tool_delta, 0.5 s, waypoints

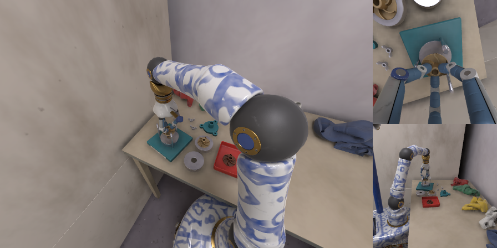R -78 440 392, 0 100 1, -99 0 -16, 15, tips 0 -15 146, 13 8 146, -13 8 146. Base. Camera 553, 0 73 68, 100 0 0

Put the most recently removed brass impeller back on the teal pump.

R501500514500500500485t500513494i484490491m516491491
